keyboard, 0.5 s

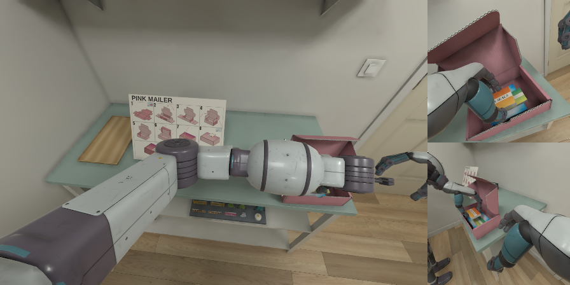R 645 556 327, -49 82 -31, -54 0 84, 91, tips 21 2 154, 30 114 155, 5 114 155. L 389 594 357, 9 100 -1, -5 0 -100, 49, tips 21 -23 153, 29 -92 155, 6 -93 154. Base. Head 6 47. Camera 1483, 0 73 68, 100 0 0

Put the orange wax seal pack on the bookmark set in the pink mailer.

R> x1 L> f34 w3 x15
